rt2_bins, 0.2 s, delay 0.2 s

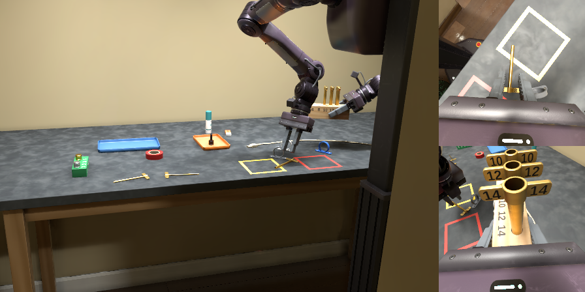R 434 -94 141, 29 80 -53, 94 -34 -1, 50. L 293 141 57, -22 36 -91, 85 53 0, 24. Base. Camera -1085 796 543, 91 -27 -31, -27 -96 2

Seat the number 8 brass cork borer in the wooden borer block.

0 128 128 128 128 128 128 163 128 128 128 128 128 128 200 128 128 128
